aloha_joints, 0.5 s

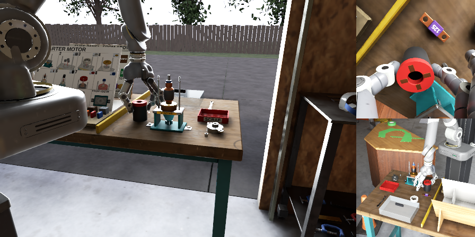R joints 8 29 21 120 -29 40 43, 511 82 55, 0 0 -100, 89 -46 0, 50, tips 0 -38 176, 30 94 177, 0 35 177, -30 94 176. Torso joints 787. Base. Camera -167 -529 329, 79 50 -34, 54 -84 1
[0.146, 0.502, 0.374, 2.093, -0.499, 0.696, 0.749, 0.33, 0.000, -0.038, 0.176, 0.030, 0.094, 0.177, 0.000, 0.035, 0.177, -0.030, 0.094, 0.176, 0.787, 0.000, 0.000, 0.000]

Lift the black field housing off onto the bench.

[0.144, 0.504, 0.372, 2.094, -0.499, 0.693, 0.751, 0.42, 0.000, -0.046, 0.176, 0.030, 0.102, 0.173, 0.000, 0.043, 0.178, -0.030, 0.101, 0.172, 0.787, 0.000, 0.000, 0.000]
